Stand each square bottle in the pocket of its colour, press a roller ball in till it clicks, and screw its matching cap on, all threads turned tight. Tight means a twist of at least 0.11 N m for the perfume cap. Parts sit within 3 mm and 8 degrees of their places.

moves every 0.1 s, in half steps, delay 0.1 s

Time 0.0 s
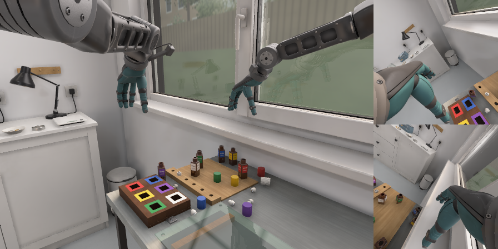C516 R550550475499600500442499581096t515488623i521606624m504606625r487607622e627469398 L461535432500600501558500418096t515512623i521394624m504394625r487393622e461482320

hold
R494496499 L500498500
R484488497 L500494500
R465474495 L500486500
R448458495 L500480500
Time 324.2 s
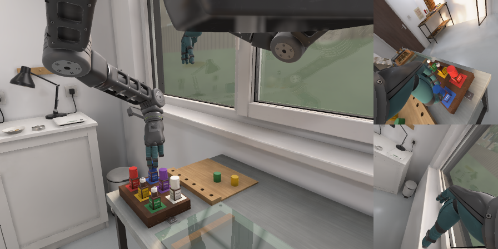C516 R501503509500600501472499596096t515488623i521606624m504606625r487607622e579491441 L469586437500600500483500599020t516472624i524436626m506438625r490457556e432495394

L500478500t502504500i500496500m500495500
L510464502500488500500t500510500i500489499m500489500r500501504e482482496
L523460502500470500500t498508500i500492499m500491500r500503506e477484492
L544464500500448500500t497504500r500503507e476492485
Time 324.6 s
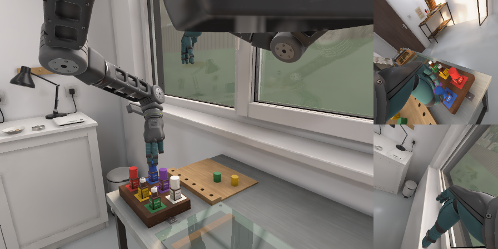C516 R501503509500600501472499596096t515488623i521606624m504606625r487607622e579491441 L470580437500600500477500597034t518478624i524428626m506430625r490458557e429492394

L564472498500434500500i499500500r500501506
L584482498500428500500r500500505
L597490499499428497500i500501500
L604498498499430497500
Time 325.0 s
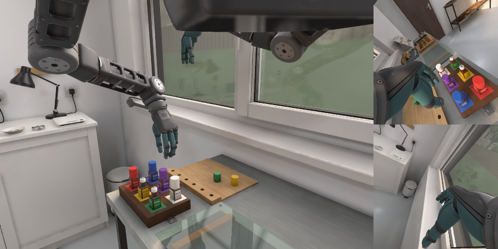C516 R501503509500600501472499596096t515488623i521606624m504606625r487607622e579491441 L484575437499600501436499577039t515480624i523426625m506427625r490460565e426494390

L608502497500432500500e504520486
L610508498500432500500e510520491
L609514500501432498500e516522494
L607520499501432498500
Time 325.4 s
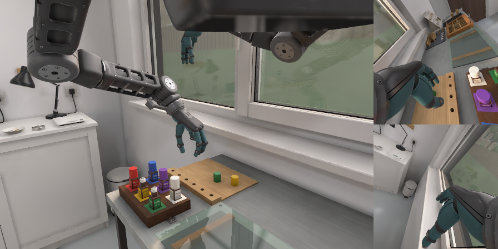C516 R501503509500600501472499596096t515488623i521606624m504606625r487607622e579491441 L506576436500600500407500538039t515480624i524427625m506427625r490460566e428499388

L606524498502432501500
L599530498502432501500
L592532499503432499500
L575536498501442498500
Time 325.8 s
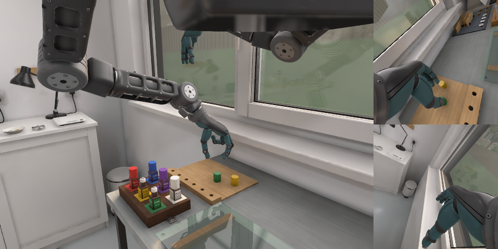C516 R501503509500600501472499596096t515488623i521606624m504606625r487607622e579491441 L527581436500600500400500490039t515480624i524427625m506427625r490460566e434505387

L560538498501458498500
L537536501502476501500
L519530502502490501500
L504518500
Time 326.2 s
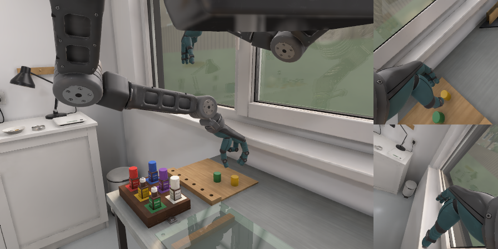C516 R501503509500600501472499596096t515488623i521606624m504606625r487607622e579491441 L538588435500600500406500465039t515480624i524427625m506427625r490460566e442511385

L500508500
hold
hold
L500500500
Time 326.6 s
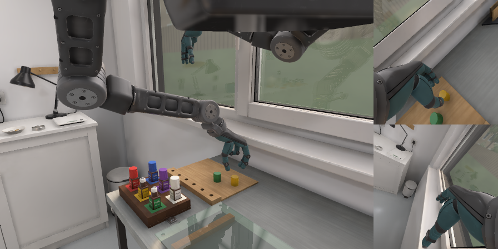C516 R501503509500600501472499596096t515488623i521606624m504606625r487607622e579491441 L538589435500600500406500465039t515480624i524427625m506427625r490460566e442512384

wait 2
L500512500
L502524501
L502540501
L500546500
L500542500
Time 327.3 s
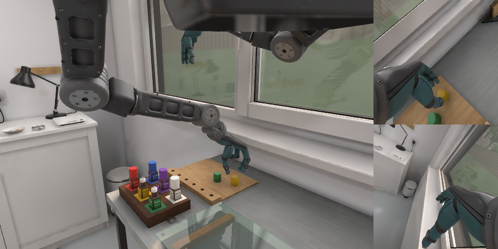C516 R501503509500600501472499596096t515488623i521606624m504606625r487607622e579491441 L538595436500600500406500465039t515480624i524427625m506427625r490460566e445514384

L500528500
L500514500
hold
hold
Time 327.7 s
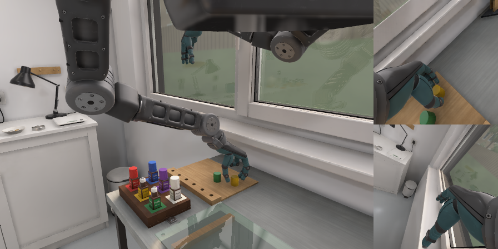C516 R501503509500600501472499596096t515488623i521606624m504606625r487607622e579491441 L538600436500600500406500465039t515480624i524427625m506427625r490460566e447515384

hold
hold
Lt500488500i500511500m500511500
Lt500487498i499505500m500506499r500500499
Lt500496500i500503500m500503500r500499500
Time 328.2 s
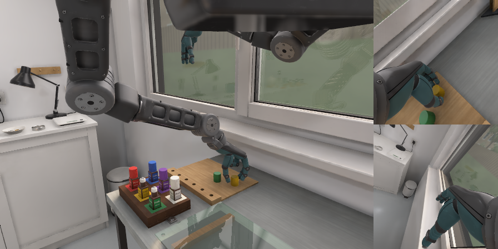C516 R501503509500600501472499596096t515488623i521606624m504606625r487607622e579491441 L538600436500600500406500465024t515472624i524433625m506434625r490460566e447515384

Lt500497500i500504500m500504500
Lt501486496i499509498m500509498r500500499
L500498500500498500500t503468486i498517494m499517493r500500497
L500486500t506455474i497523490m499522488
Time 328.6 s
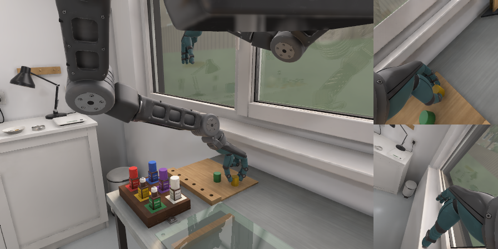C516 R501503509500600501472499596096t515488623i521606624m504606625r487607622e579491441 L538600436500600500407500464017t515468623i524436625m506436625r490460564e447515383

L496474498501492498500i497523490m499522488r500500497
L483462495503476493500t506457474i495525489m499524487r500500497
L466458487506456487500m498525487
L449456477512440483500t506461478i495523491m498523488r500500497
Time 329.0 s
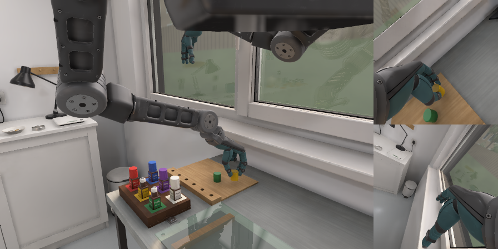C516 R501503509500600501472499596096t515488623i521606624m504606625r487607622e579491441 L536594435504600502411504454016t515467623i523436625m506436625r490459561e443515380

L438456473518430479500t505466483i499520493m499519491r500499497
L425458467521428481500t503471488i500517495m499516493
L419460466522430484500t501477491i497513496m497514494r500499498e504530318
L411460463522430490500t500485495i498510497m500509496r500499498e524516325
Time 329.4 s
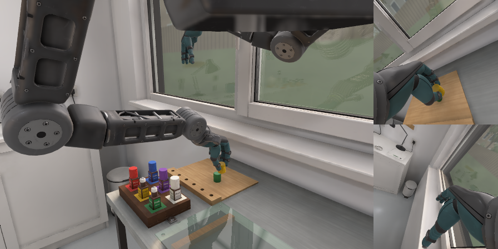C516 R501503509500600500472499596096t515488623i521606624m504606625r487607622e580491441 L523585430513598517444522420016t516467623i524436625m505436625r490459558e435524350

L407460463520428494500t500490497i498506498m500506497e546506330
L402464459514428498500t500490497r500499499e560498347
L400468460506426501500t501483494i499509497m500509496e567492377
L397470466495426502500t502473489i498514495m500513494
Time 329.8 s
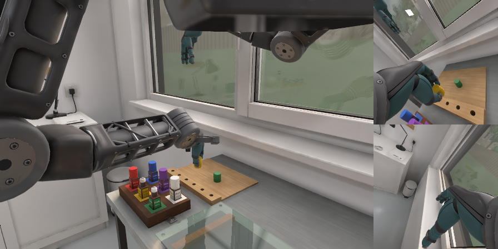C516 R501503508500600500472500596096t515488623i521606624m504606625r487607622e579491441 L501576422503594533496533406018t515469624i523436625m506436625r490457556e444525311

L397472470487424501500t505461480i497521492m500520491
L399480471480424496500t506457476i496523491m499522489
L404486471474422491500
L413494475472424485500t505460478i497522491
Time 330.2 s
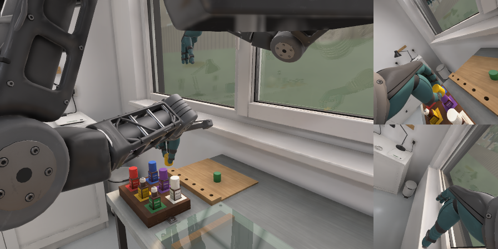C516 R501503509500600500472499596096t515488623i521606624m504606625r487607622e580491441 L479571416491598519546521414017t515468623i523436625m508436625r490457556e457525302

L426502479473430482500t504465483i498519493m497519491e559520524
L442514483479448484500t503471487i498516494m497516492e527516527
L457524488484470486500t503479492i497511496m498513494e505510519
L476528494491488492500t503485495i499509497m500509496
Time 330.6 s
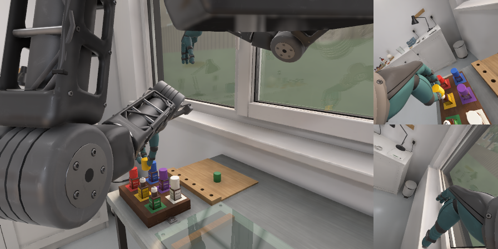C516 R500503509500600501472499596096t515488623i521606624m504606625r487607622e579491441 L467573412499600502576502435016t514468623i524436625m505436625r490457556e464528306

L493524497t503487496i499508498m501508497
L500516500t502485496m500509497
Lt502480493i498511497m500511496
Lt503473489i497514495m500514494
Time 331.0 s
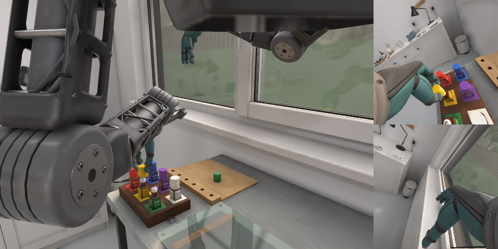C516 R501503509500600501472499596096t515488623i521606624m504606625r487607622e579491441 L466577412500600500577500437017t516469624i524437625m506437625r490457556e464528306

Lm500513494
Lt503472489i497515495m500514494
Lm499515494
hold
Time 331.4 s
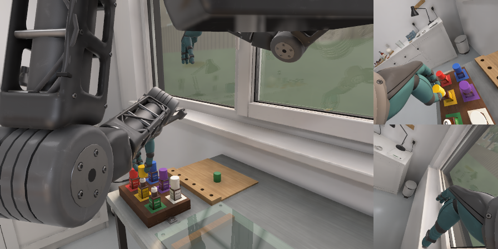C516 R501503509500600501472499596096t515488623i521606624m504606625r487607622e579491441 L466577412500600500577500436017t516469624i524437625m506437625r490457556e464528306

Lt502475491i498513496m499513495
Lt501479493i499511497m500510496
L497500501499500502500t501483495i499509497m500508497
L495502502498498504500t501486496i499508497m500507497
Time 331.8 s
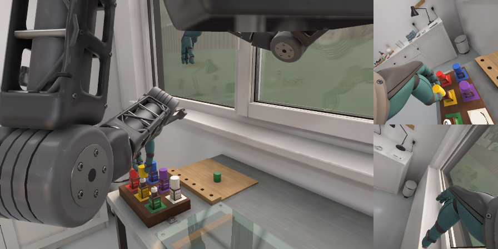C516 R501503509500600501472499596096t515488623i521606624m504606625r487607622e579491441 L465577412500600500577500436017t515469624i524437626m506437625r490457556e464528306

L497504503500498504500t501489497i499506498m500506498
L499506502t500490497i499505498m501505498
L500510500t501487496i499506498m500506497
L498516499t501484495i498507498m500508497
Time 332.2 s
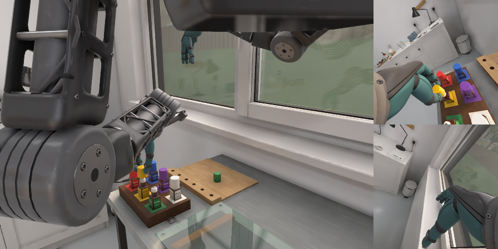C516 R501503509500600501472499596096t515488623i521606624m504606625r487607622e579491441 L465578412498600500578502437018t515470624i524437625m506437625r490457556e465528307

L500518500t502478493i498510497m500510496
L500516500t503472489i498513495m500513494
L500514500i498514495m500514494
L500514500t502474490m499513494
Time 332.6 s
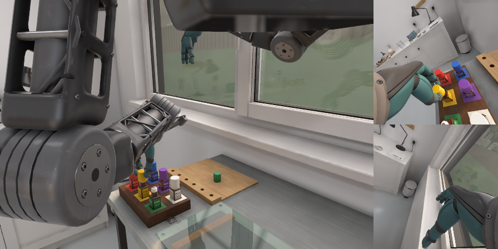C516 R501503509500600501472499596096t515488623i521606624m504606625r487607622e579491441 L465581412498600500578502437017t515469624i524437625m506437625r490457556e465528307

L500512500t502475490i497513496
L500510500t502476491i497512496m499512495
L500506500t502479493i498511497m500511496
Lt502481494i498510497m500510496
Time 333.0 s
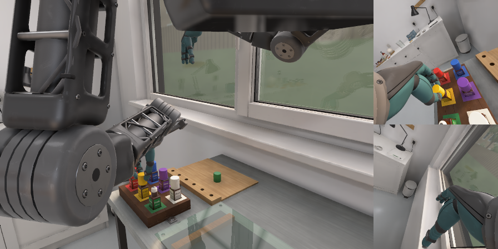C516 R501503509500600501472499596096t515488623i521606624m504606625r487607622e579491441 L465584412498600500578502437017t515469624i524437625m505437625r490457556e465528307

Lt502482494
Lt501484495i498509497m500509496
Lt501486496i499508498m500508497
hold
Lt501485495
Lt501485496
Lt501487496i498507498m500507497
L500502500500518500500
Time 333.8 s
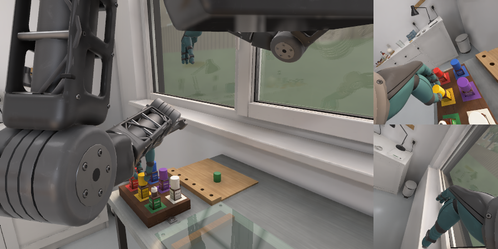C516 R501503509500600501472499596096t515488623i521606624m504606625r487607622e579491441 L465584412498600500578502437018t515469624i524437625m506437625r490457556e465528307

L500502500498542499500
L496502498498572499500t501484495i499508497e390468482
L498502499500596500500t502480493i499510496m500509496
L500502500500612500500t502477492i498511496m500511496e318426512
